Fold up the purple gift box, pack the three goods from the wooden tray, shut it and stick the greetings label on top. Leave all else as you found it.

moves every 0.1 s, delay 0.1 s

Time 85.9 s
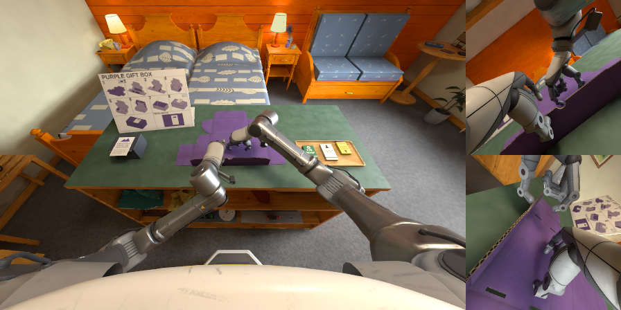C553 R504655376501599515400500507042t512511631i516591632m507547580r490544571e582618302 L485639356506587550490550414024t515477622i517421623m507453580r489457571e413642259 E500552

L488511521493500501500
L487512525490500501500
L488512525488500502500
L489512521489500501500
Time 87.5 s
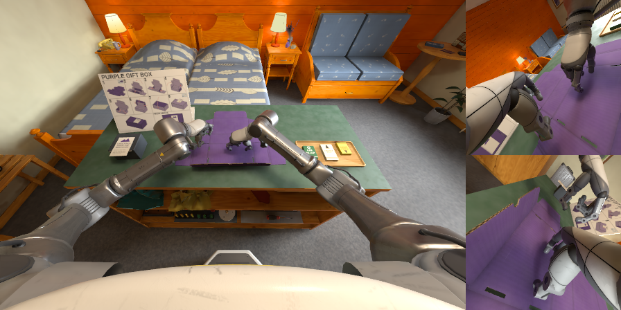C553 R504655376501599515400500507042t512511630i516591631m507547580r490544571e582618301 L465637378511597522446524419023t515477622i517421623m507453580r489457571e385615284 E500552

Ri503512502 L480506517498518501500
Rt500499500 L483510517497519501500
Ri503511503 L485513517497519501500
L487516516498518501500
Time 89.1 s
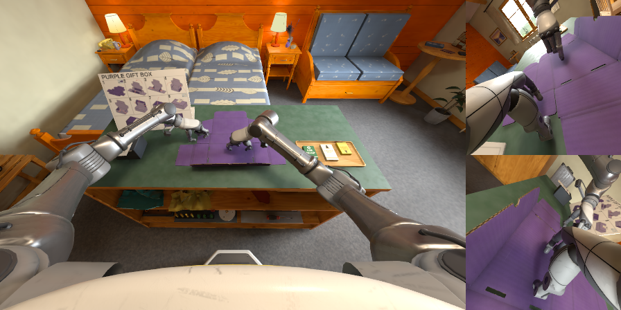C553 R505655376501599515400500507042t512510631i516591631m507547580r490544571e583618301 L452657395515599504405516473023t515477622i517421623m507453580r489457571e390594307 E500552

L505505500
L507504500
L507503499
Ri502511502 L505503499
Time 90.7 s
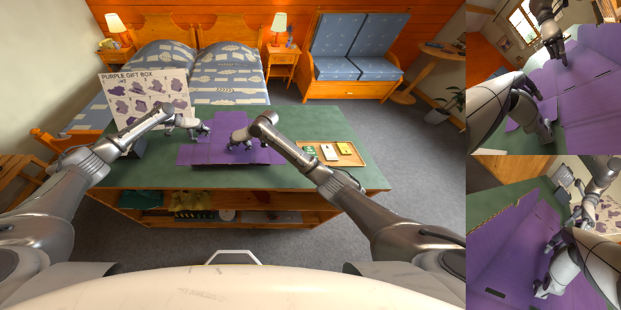C553 R505655376501599515400500507042t512510631i516591632m507547580r490544571e583618300 L456653395524597507407525473028t514481623i517421623m507453580r489457571e389596305 E500552

L504489499504500485500t502487497
L506488499504500485500e510508502
L509487499503500487500t502487498
L513488500502500491500t502487499
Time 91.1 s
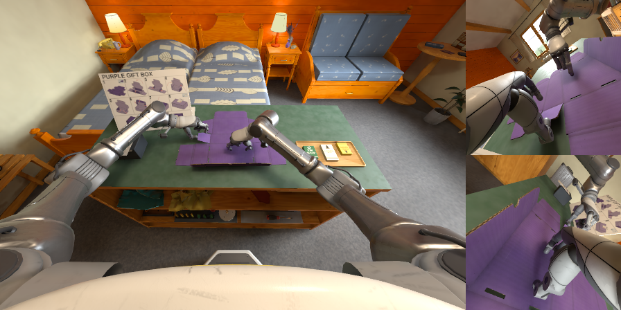C553 R505655376501599515400500507042t512510631i516590632m507547580r490544571e583618301 L457647395541590512413543476026t515480621i517421623m507453580r489457571e388599302 E500552

L517490500t502489500
L521493500t501494501
Ri503512502 L523497501t500500502
L523501501t499505503
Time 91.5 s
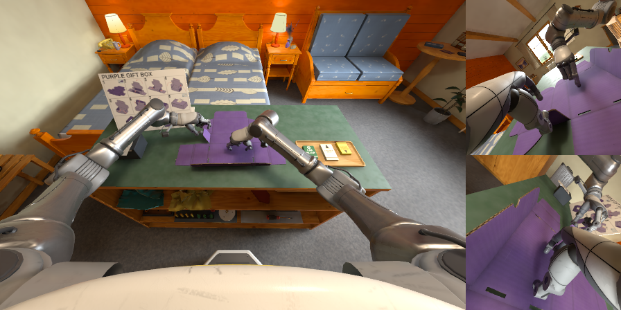C553 R505655376501599515400500507043t512510631i516592632m507547580r490544571e583618301 L462641395548587514416550477012t517466619i517421623m507453580r489457571e388600302 E500552

L521504500t498508504
L520507500499500502500t498509503
L519508501498499506500t499507501
L520509501498499509500t499505500e519488520
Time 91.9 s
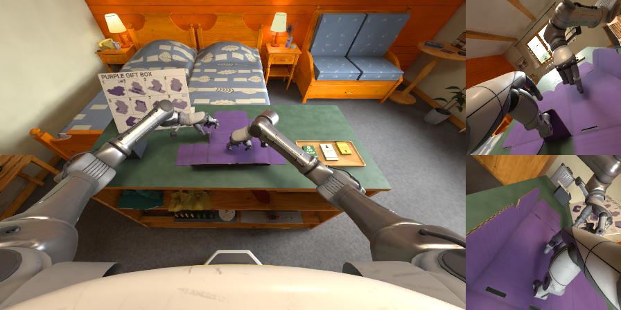C553 R505655376501599515400500507042t512510631i516591632m507547580r490544571e583618301 L471642395547587513416549476020t516473623i517421623m507453580r489457571e392601304 E500552

L520510501497500511500t500503500
L518512501497500513500t500502500
L517515500497500513500
L515516500497500512500
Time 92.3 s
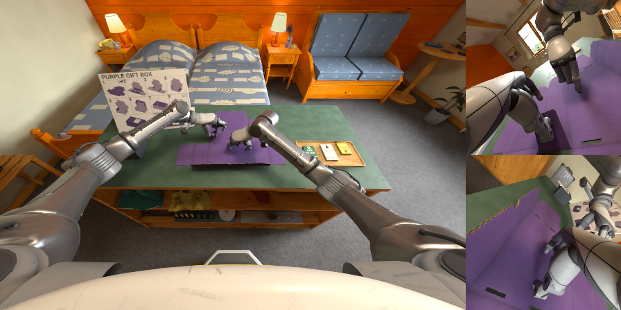C553 R505655376501599515400500507042t512510631i516591632m507547580r490544571e583618301 L479646396533594509410534474025t515479623i517421623m507453580r489457571e397596310 E500552

L512516500497500510500t500499500
Ri503512501 L507513500498499508500
L503509500500500505500t500498500
L492496502503505505500
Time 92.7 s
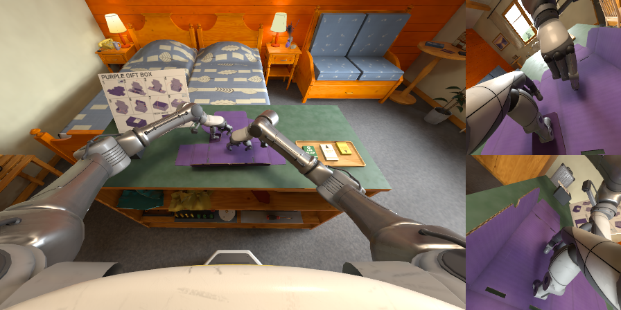C553 R504655376501599515400500507042t512510631i516591632m507547580r490544571e582618301 L484652396519598505406519473026t515479623i517421623m507453580r489457571e403594314 E500552

L481485504506510506500
L472487507506510507500t500499499
L468498509505509506500
L465504510504508506500
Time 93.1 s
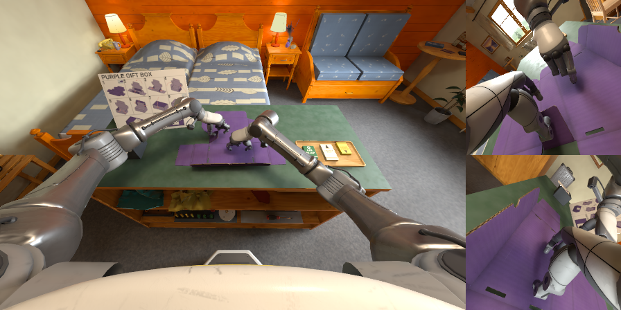C553 R504655376501599515400500507042t512510631i516591632m507547580r490544571e582618301 L478648398511599510402513484024t515477622i517421623m507453580r489457571e401589316 E500552

L467505509503508506500
L479503506502505504500t500501500
L492502502
hold
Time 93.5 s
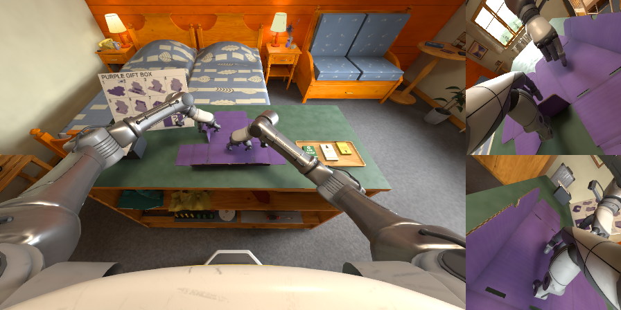C553 R505655376501599515400500507042t512510631i516591632m507547580r490544571e583618300 L466649401505599514400506495023t515477622i517421623m507453580r489457571e400587316 E500552

hold
hold
hold
Lt500499500i500501500
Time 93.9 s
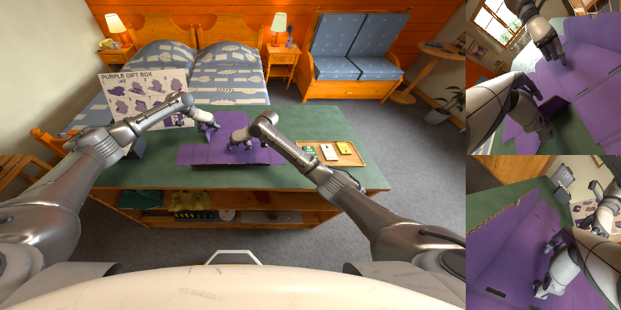C553 R505655376501599515400500507042t512510631i516591632m507547580r490544571e583618301 L466649401505599514400506495024t515477622i517421623m507453580r489457571e400587316 E500552

Lt501496500i501505500
hold
Lt501496500i501505500
Lt501496500i500504500
Lt501496500i500504500
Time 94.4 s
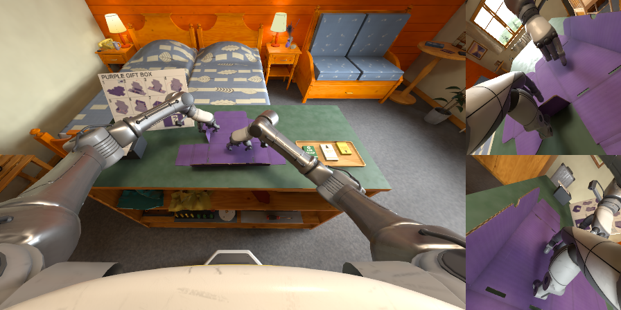C553 R505655376501599515400500507042t512510631i516591632m507547580r490544571e583618301 L466649401505599514400506495017t516473622i518427623m507453580r489457571e400587316 E500552

Lt501496500i500504500
Lt500496500i500505500
Lt500496500i500505500
Lt501496500i501505500
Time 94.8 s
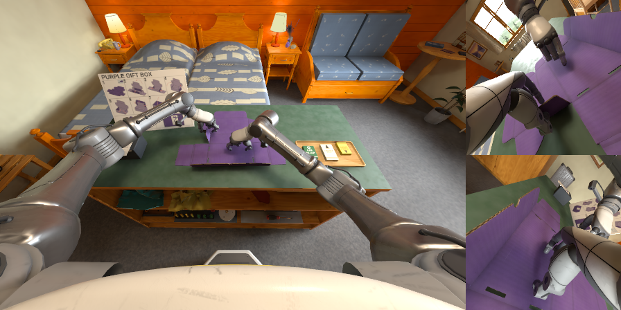C553 R505655376501599515400500507042t512510631i516591632m507547580r490544571e583618301 L466649401505599514400506495009t517468622i518432624m507453580r489457571e400587316 E500552

Lt501496500i501505500
Lt501496500i501505500
Lt500496500i500505500
Ri502512501 Lt500501500i500505500
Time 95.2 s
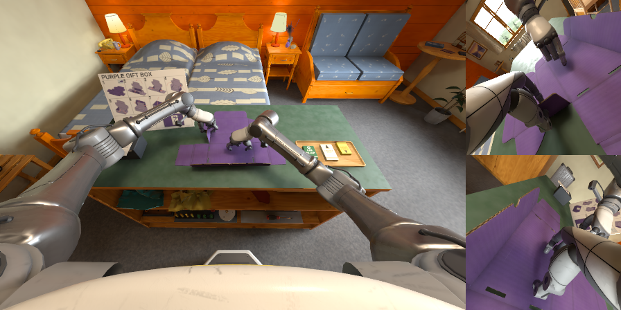C553 R505655376501599515400500507042t512510631i516591632m507547580r490544571e583618301 L466649401505599514400506495002t517464622i519438624m507453580r489457571e400587316 E500552

Li500505500
Lt500500501i500503500
Lt501494499i501504498m500500499
Lt501487496i502509494m500500497r500500497
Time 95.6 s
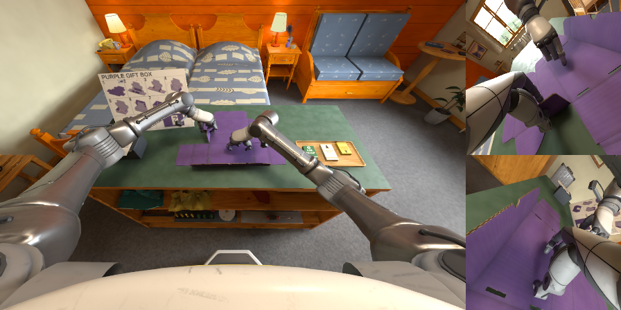C553 R505655376501599515400500507042t512510631i516591632m507547580r490544571e583618301 L466649401505599514400506495000t517464622i519443624m507453580r489457571e400587316 E500552

Rt500501500 Lt502481493i503515490m500500496
L499500498501500500500t502481492i503513491r500500497
L499498496t502481492m500500497r500500497
L499496494502500500500t502481492m500500497r500500497
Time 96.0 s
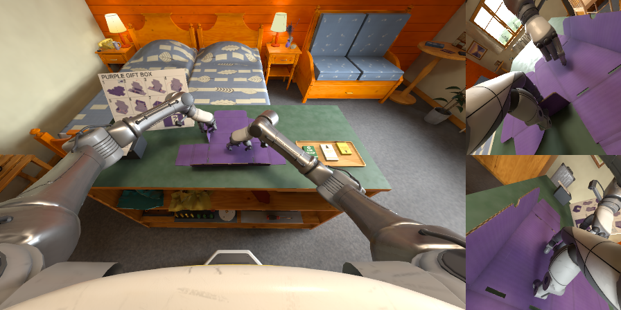C553 R505655376501599515400500507042t512511631i516591632m507547580r490544571e583618300 L466649401505599515400505495000t518461622i520447621m507453577r489457568e400587316 E500552

Ri503512501 L499494492503500500500t502481492i503513492m500500497r500500497e499496502
L499493489504500500500t502482492m500500497r500499497
L499493486504499500500t502482492m500500497r500499497
L499493482505499500500t502482492m500500497r500499497
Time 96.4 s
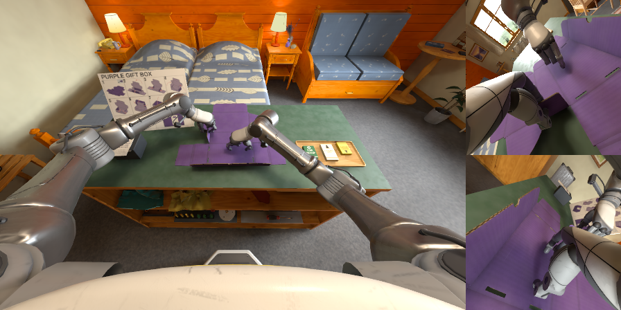C553 R505655375501599515400500507042t512511631i516592631m507547580r490544571e583618300 L466646398504598519400505495000t518460622i520446622m507452573r489456563e395586314 E500552

L499494479505500500500t501482492m500500497r500499498
Ri502511502 L499496477506500500500t501483492m500500497
Rt500499500 L499499476506500500500t501483492i503515490m500499497r500498499
L499503475506500500500t501483492
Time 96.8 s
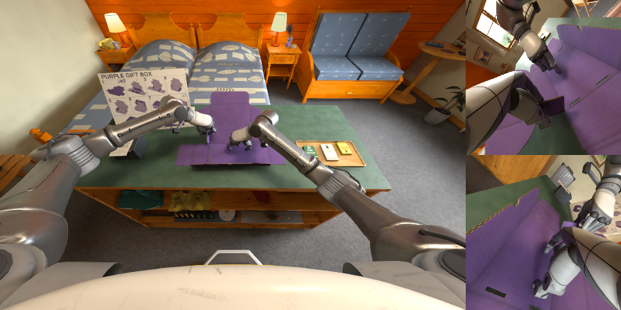C553 R505655375501599515400500507042t512511631i516591631m507547580r490544571e583618300 L466643390503596528400505495000t518460622i520446622m507452569r489455561e386586308 E500552

L499506475505500500500t501483493
L500509476505500500500t501483493
L500511479505500500500t501483493
L500510485503500500500t501483493
